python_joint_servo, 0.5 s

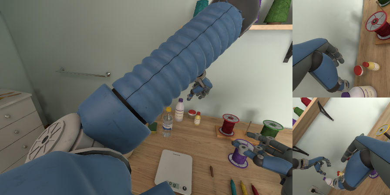R joints 87 16 64 105 -38 43 34, 618 271 253, -3 100 -5, 100 3 1, 48, tips 27 24 198, 27 126 200, 11 70 120, -18 65 107. L joints 124 2 -43 84 -89 21 74, 776 713 222, -1 45 -89, -100 0 1, 73, tips 27 -26 198, 42 -124 200, 11 -124 199, -18 -65 107. Torso joints 225. Head 63 27. Camera 63 86 669, 40 80 -46, 89 -45 -1
right.servo_j([1.511, 0.287, 1.113, 1.838, -0.667, 0.747, 0.588])
right.gripper.move(0.048)
right.move_thumb(0.027, 0.024, 0.198)
right.move_index(0.027, 0.126, 0.200)
right.move_middle(0.011, 0.070, 0.120)
right.move_ring(-0.018, 0.065, 0.107)
left.servo_j([2.172, 0.036, -0.745, 1.469, -1.551, 0.369, 1.295])
left.gripper.move(0.073)
left.move_thumb(0.027, -0.026, 0.198)
left.move_index(0.042, -0.124, 0.200)
left.move_middle(0.011, -0.124, 0.199)
left.move_ring(-0.018, -0.065, 0.107)
torso.move(0.225)
head.move(1.102, 0.467)

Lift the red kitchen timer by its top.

right.servo_j([1.197, 0.162, 1.153, 1.570, -1.060, 0.834, 0.839])
right.move_thumb(0.027, 0.023, 0.198)
right.move_ring(-0.018, 0.065, 0.106)
left.servo_j([2.072, 0.066, -0.748, 1.326, -1.563, 0.329, 1.337])
left.gripper.move(0.072)
left.move_thumb(0.027, -0.026, 0.199)
left.move_index(0.041, -0.124, 0.199)
